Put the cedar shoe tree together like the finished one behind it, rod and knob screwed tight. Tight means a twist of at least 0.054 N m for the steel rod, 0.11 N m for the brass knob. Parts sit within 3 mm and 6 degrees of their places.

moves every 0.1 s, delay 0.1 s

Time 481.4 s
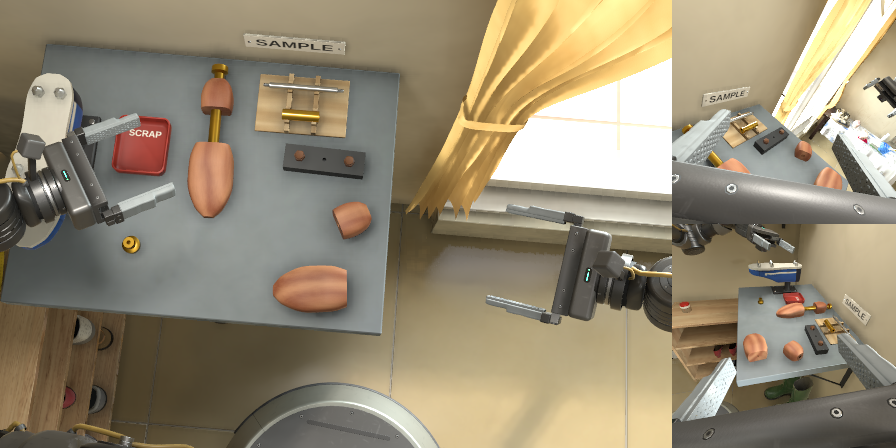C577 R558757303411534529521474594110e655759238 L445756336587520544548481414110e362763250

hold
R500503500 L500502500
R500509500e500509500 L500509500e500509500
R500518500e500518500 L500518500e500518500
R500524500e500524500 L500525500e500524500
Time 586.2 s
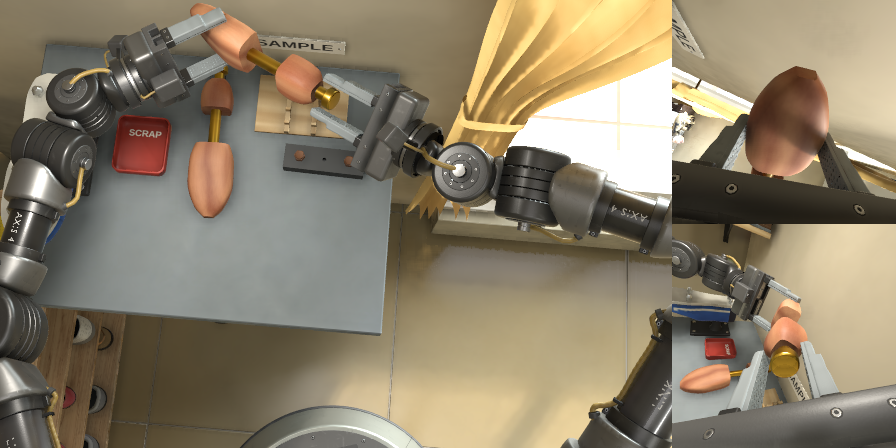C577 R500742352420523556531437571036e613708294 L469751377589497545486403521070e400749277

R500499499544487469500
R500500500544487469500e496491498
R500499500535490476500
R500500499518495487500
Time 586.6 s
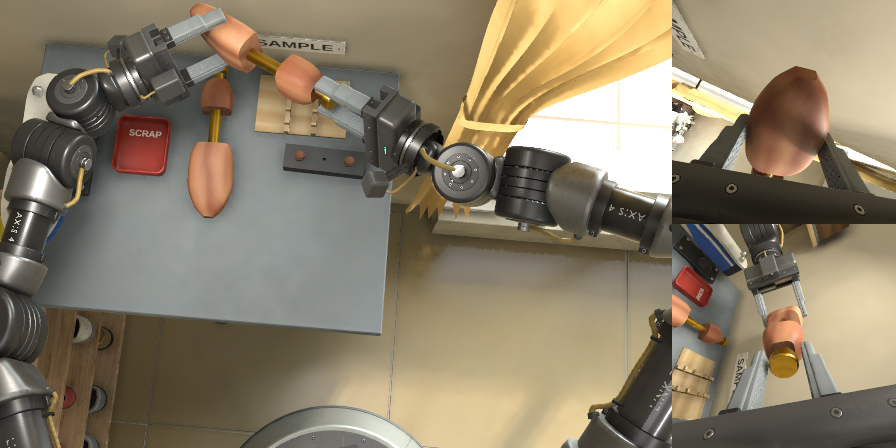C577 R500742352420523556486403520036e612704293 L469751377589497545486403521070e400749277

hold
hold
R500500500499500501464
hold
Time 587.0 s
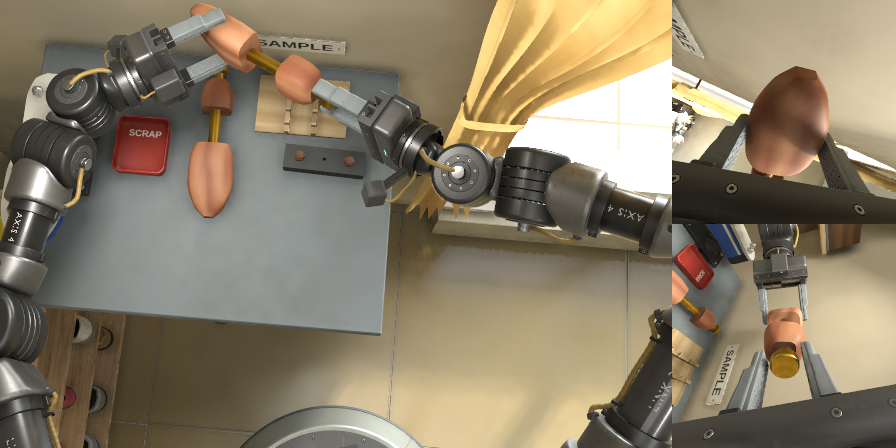C577 R500742352420523556479403511036e611703293 L469751377589497545486403521070e400749277

R500499500500500500500
R500499499
hold
hold
R500500499491503507500
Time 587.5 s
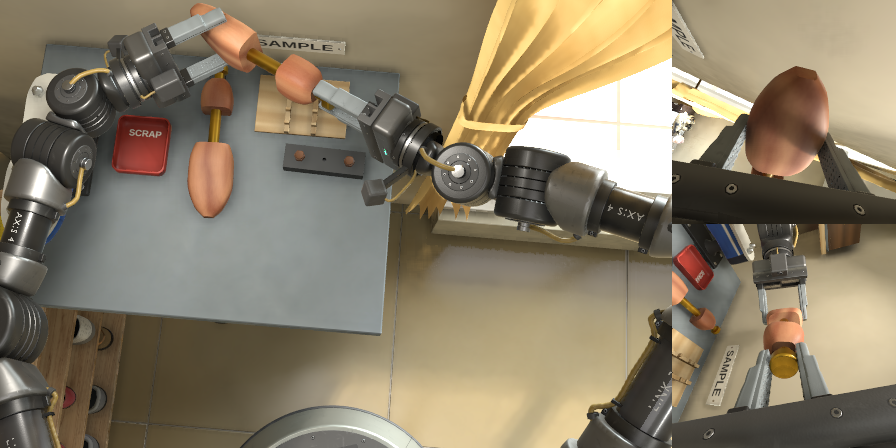C577 R500742352420523556480403511026e611703293 L469751377589497545486403521070e400749277

R500500499474508519500
R501499499461511527500
R501499499457512531500e503507501
R500500499456513531500
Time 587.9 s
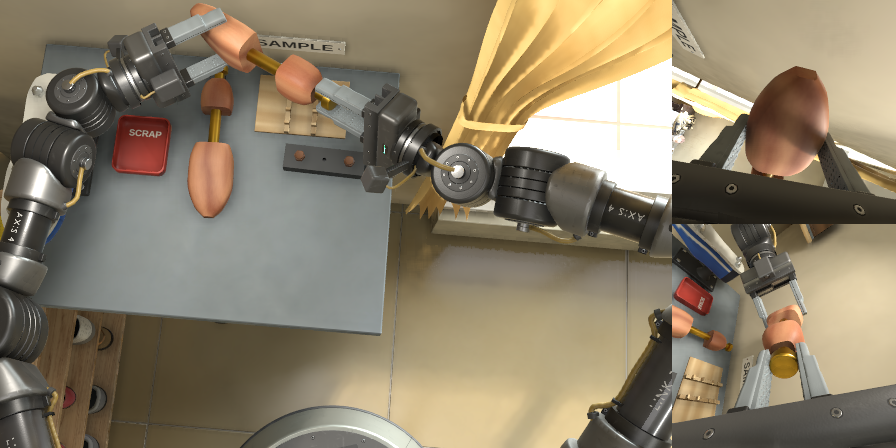C577 R500742352420523556503409542026e612705293 L469751377589497545486403521070e401749277

R500500499456513531500
R500500499457513531500
R501500499456512531500e503507501
R501500499456512531500
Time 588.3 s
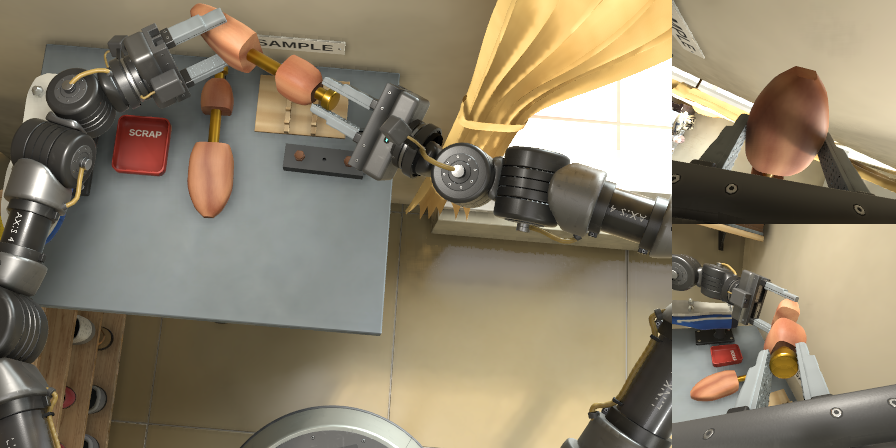C577 R500742352420523556546462580026e614709294 L469751377589497545486403521070e401749277

R500499499456513531500
R500500499457513531500
R500500499456512531500e502507501
R501500499456512531500
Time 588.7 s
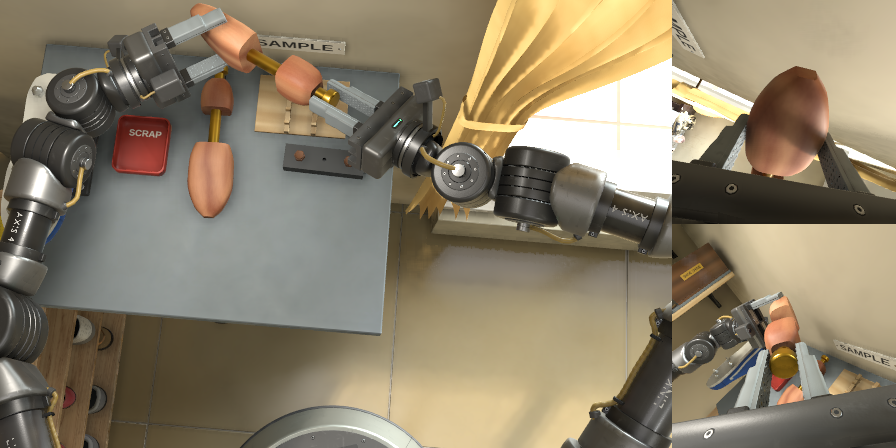C577 R500742352420523556560538570026e615712295 L469751377589497545486403521070e401749277

R501499499457513531500
R500500499457513531500e501507501
R500500499456513531500
R500499499456513531500
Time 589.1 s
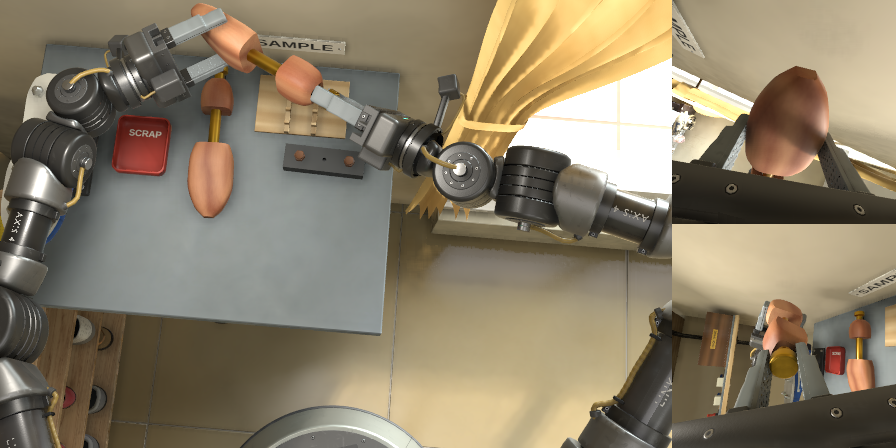C577 R500742352420522556538591518026e616716295 L469751377589497545486403521070e401749277

R500499499456513531500
R501500499456512530500e500505501
R501500499455512531500
R500500499456512531500
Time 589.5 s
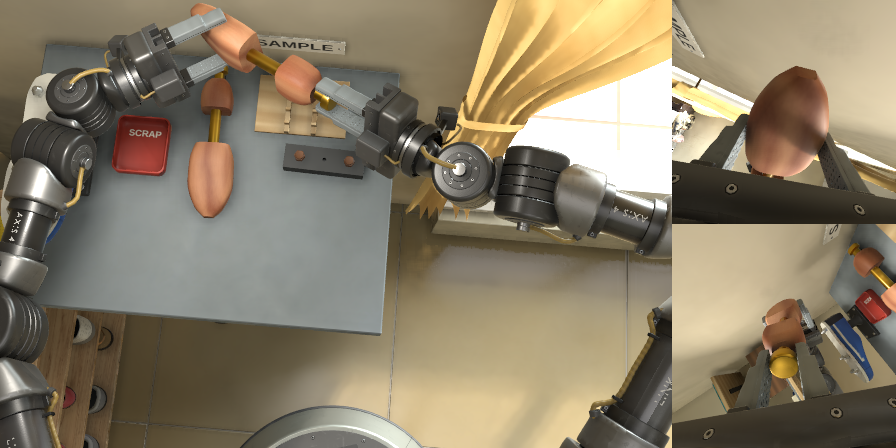C577 R500742352420522556493589455026e616719296 L469751377589496545486403521070e401749277

R500500499455513531500e500505501
R500500499456512531500
R500499498456512531500
R500500498456512531500e502505500
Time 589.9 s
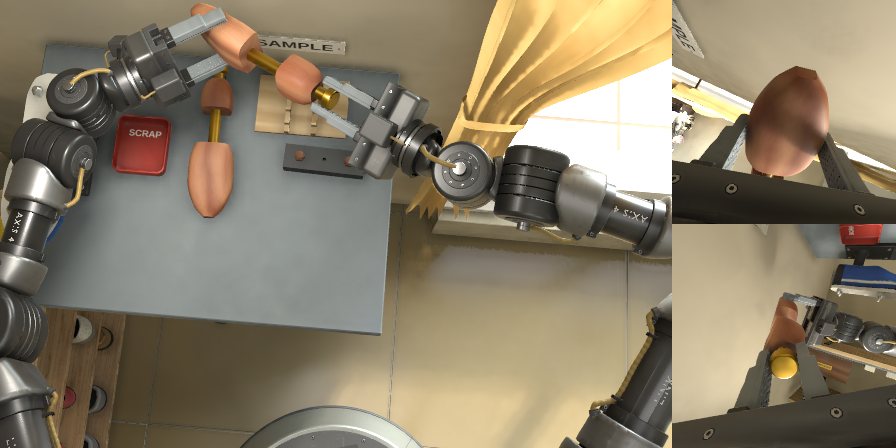C577 R500742352421523556452534419026e616722296 L469751377589496545486403521070e400749277

R500499499456512531500
R500499499466509525500
R501499499482505513500
R501499499495501504500
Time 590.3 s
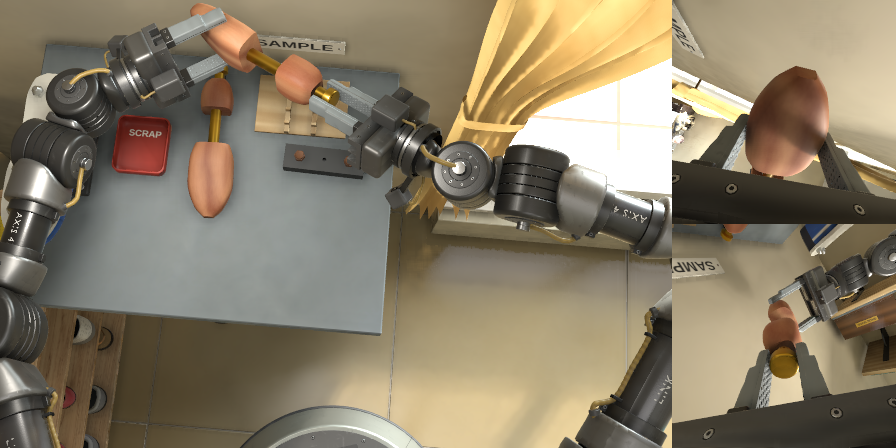C577 R500742352421523556439469427026e616725297 L469751377589497546486403521070e400749277

hold
hold
R500499499500500500510
hold
hold
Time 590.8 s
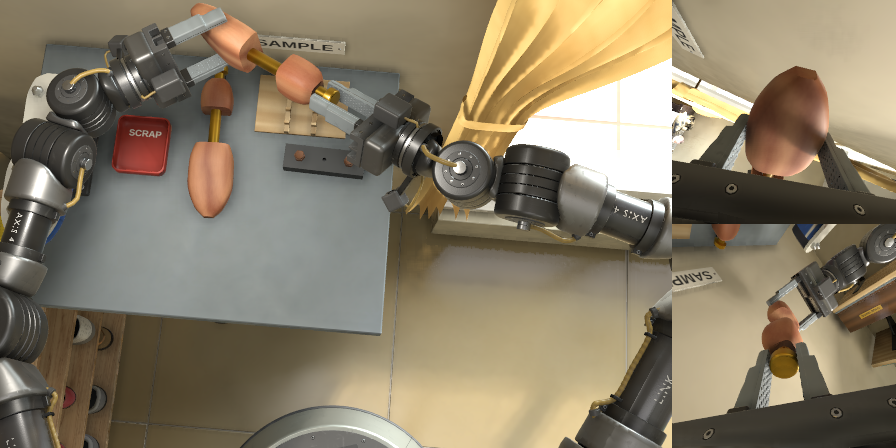C577 R500742352421523556440458432026e616725297 L469751377589497546486403521070e400749277

hold
hold
R500500499
R500500499510497493500
